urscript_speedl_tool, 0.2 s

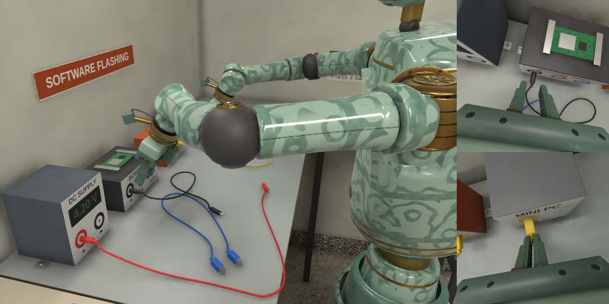R -79 461 1224, -47 88 12, 27 1 96, 6. L -204 419 776, -45 88 12, 27 1 96, 24. Base. Camera 511, 0 42 91, 100 0 0

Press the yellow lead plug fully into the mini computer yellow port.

speedl(in_tool([0.014, -0.001, 0.015, 0.00, 0.10, 0.00]), a=5) # right
rq_move(255) # right
speedl(in_tool([0.000, 0.000, 0.000, 0.00, 0.00, 0.00]), a=5) # left
rq_move(198) # left
set_base([-0.002, 0.000, 0.00])
